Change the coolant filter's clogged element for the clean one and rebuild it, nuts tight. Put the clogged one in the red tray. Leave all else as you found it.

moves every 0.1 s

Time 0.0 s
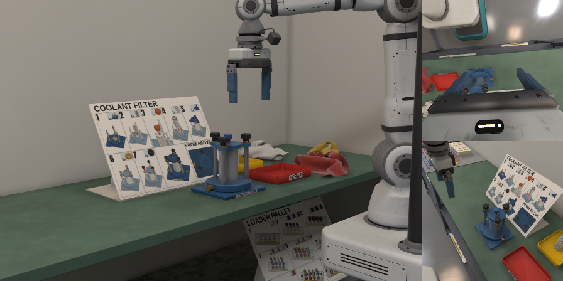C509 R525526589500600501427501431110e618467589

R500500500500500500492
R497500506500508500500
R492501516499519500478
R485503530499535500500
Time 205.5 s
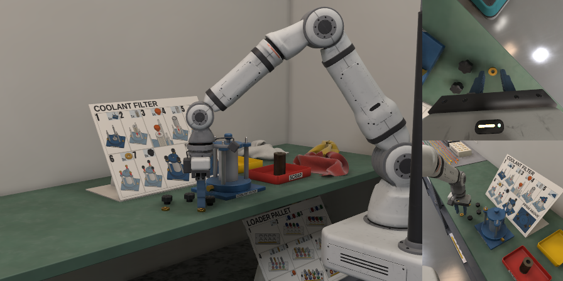C509 R492594586500600500502500400035e569482588

R501505500500500500497
R501509500
R500508500
R500503500
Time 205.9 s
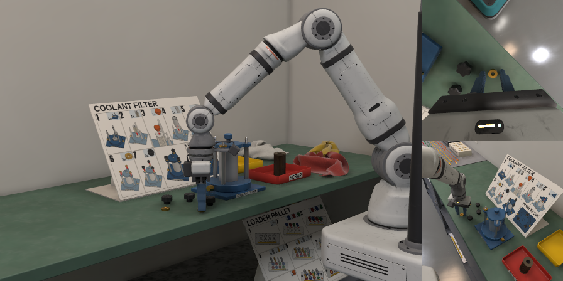C509 R492596586500600500502500400032e567483588

R500501500
R500502500
R500502500
hold
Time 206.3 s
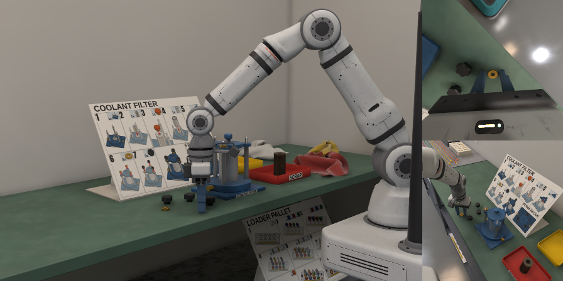C509 R492597586500600500502500400032e567483588

hold
R500500500500500500484
hold
hold
hold
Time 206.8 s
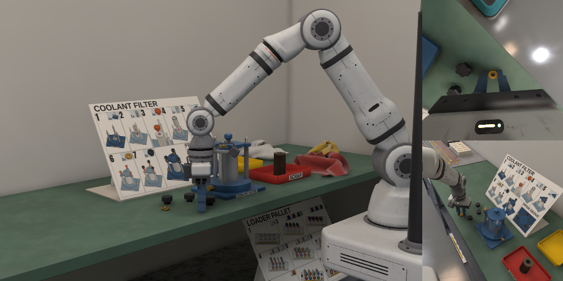C509 R492597586500600500502500400020e567483588

hold
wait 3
R500490500
R500479500500499500500
R501462502500498500500
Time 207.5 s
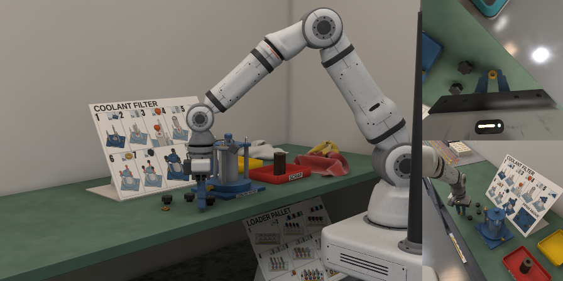C509 R492593586500600500503500400020e569482588

R503451505500497500500
R506442510500496500500
R509441515500496500500
R513444524500496500500
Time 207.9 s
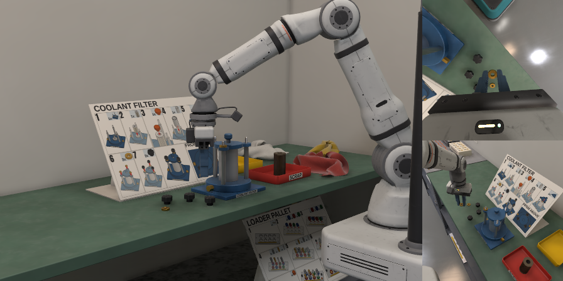C509 R495571590500600500508500400020e580476589

R517450531500496500500
R523459540500496500500
R527468546500496499500
R529479551500496499500
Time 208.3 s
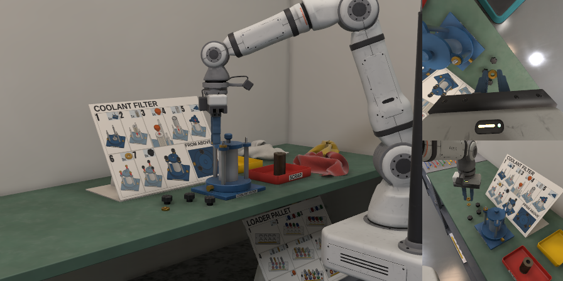C509 R504554605499600500513500401020e593471593

R530487553501496500500
R532495554501496500500
R533499555501496500500
R531502553500496499500
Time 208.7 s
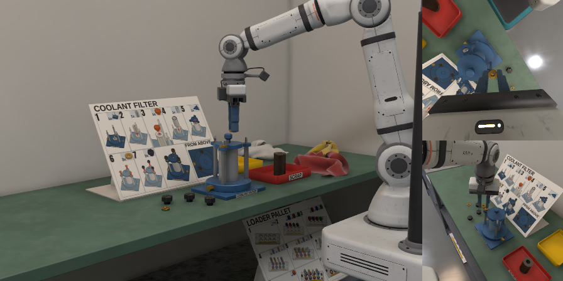C509 R517550627499600499519500402020e602469596

R527504548501497499500
R519510534501497500500
R511514519501498500500
R504511508
